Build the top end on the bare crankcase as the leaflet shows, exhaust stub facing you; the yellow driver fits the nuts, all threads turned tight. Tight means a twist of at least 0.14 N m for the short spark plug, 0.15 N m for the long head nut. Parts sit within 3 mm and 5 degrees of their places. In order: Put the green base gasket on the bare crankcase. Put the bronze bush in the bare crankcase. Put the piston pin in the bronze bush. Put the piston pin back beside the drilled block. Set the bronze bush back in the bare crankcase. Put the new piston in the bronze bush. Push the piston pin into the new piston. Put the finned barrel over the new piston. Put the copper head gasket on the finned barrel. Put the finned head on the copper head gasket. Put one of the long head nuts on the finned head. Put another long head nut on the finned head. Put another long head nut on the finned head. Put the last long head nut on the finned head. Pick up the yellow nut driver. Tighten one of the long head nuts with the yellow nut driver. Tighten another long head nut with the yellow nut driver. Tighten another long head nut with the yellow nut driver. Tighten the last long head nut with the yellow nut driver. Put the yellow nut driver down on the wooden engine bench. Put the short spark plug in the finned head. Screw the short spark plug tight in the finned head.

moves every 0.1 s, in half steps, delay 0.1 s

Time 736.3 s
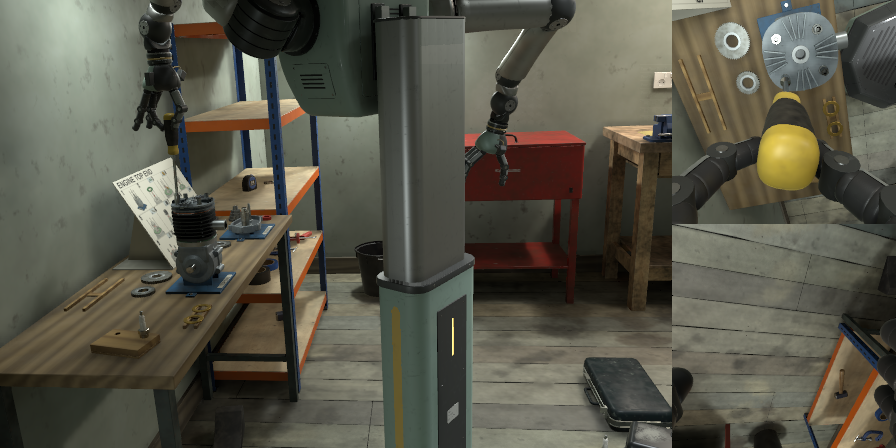C516 R610600706478597513404481482117t500432645i523567647m500567647r477567647e635484637 L397542637500600500589500455020t500520644i523421645m500482645r477417644e415430571

hold
hold
L498498498500500498500t500484494i500501500m500524490r500495497
Lt500493498m500511497r500498499
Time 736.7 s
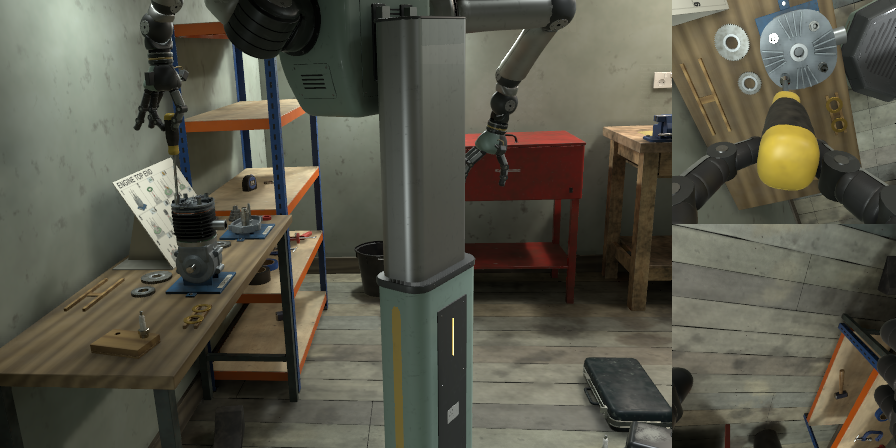C516 R609600706478597513404481482117t500432645i523567647m500567647r477567647e635484637 L397542637500600500589500454020t500520644i523422645m500482645r477416643e415429571

Lt500501500i500499500m500500501r500501500
Li500499500m500499500r500501501
L501500496500498498500
Lt500501500m500500499r500502502
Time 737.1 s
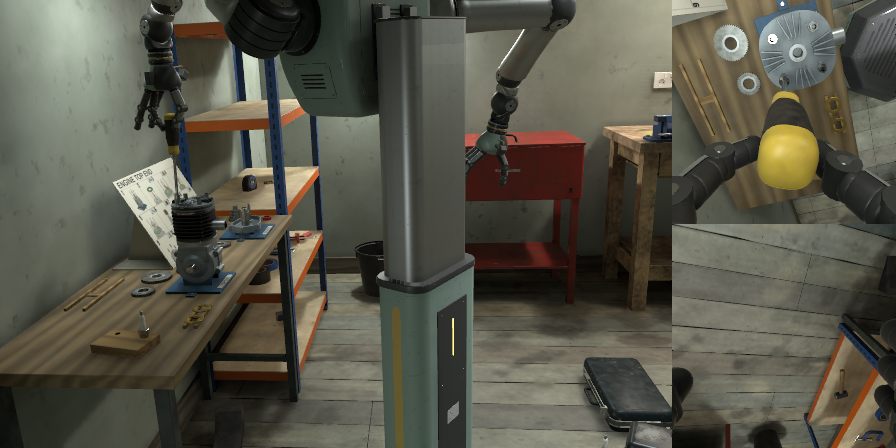C516 R610600706478597513404480482117t500432645i523567647m500567647r477567647e635484637 L397542637501600500589499454025t500522644i523421645m500480646r477416643e415429570

Lt500503500i500496498m500498500r500497498
L498500498t500507500i500491495m500493500r500493495
L498498498500496500500t500512500i500486492m500487500r500489493
L499498496500490500500t500513500i500486492m500487500r500484489
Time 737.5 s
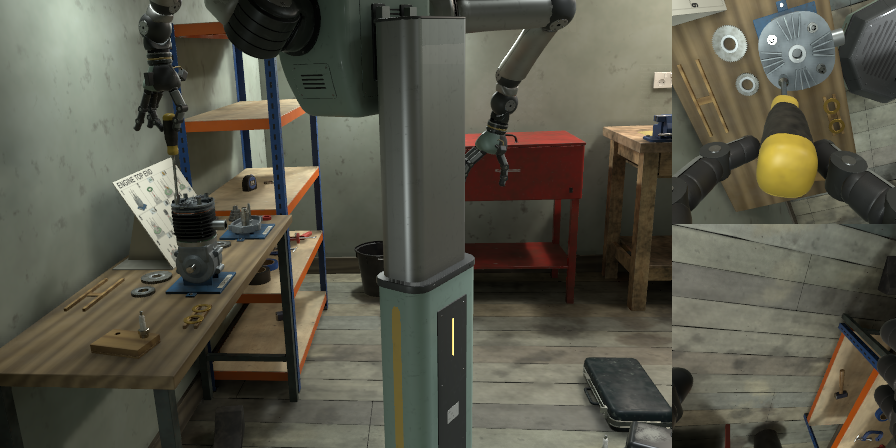C516 R609600706478597513404481482117t500432645i523567647m500567647r477567647e635484637 L397542637501600500590499456037t500528644i523413640m500474646r477414642e415430571

L499498496500480500500t500510501i500488492r500488491
L499500496500466500500i500491493r500493495
L501500496500444500500m500498501r500496497e474522490
L501498496500424500500t500501500e455540482
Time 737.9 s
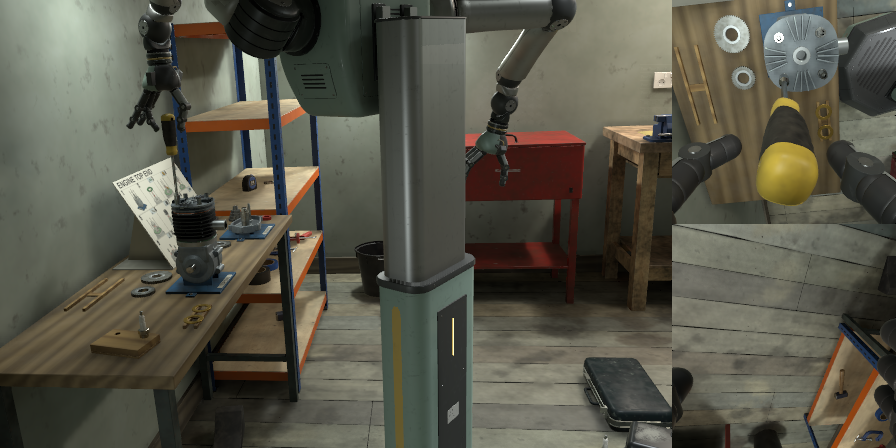C516 R610600706478597513404480482117t500432645i523567647m500567647r477567647e635484637 L397542637501600500598499481054t500537645i523403634m500465646r477405635e412432569

L499498496500406498500r500496497e447554482
L499498496500394498500i500496496r500496496e450558485
L499500494498390500500r500496496
L501500496498390500500
